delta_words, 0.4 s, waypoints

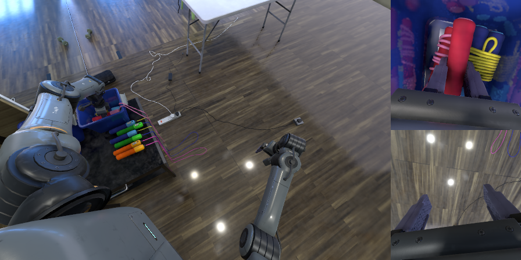R 364 732 174, 0 100 0, -73 0 68, 94. L -593 836 471, -24 97 -11, -42 0 91, 31. Base. Head 43 66. Camera 901, 0 91 41, 100 0 0

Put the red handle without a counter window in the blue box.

R right 0 L up 1 near 1 tipaway 1 tipright 1 open 12 B500500500 E499500
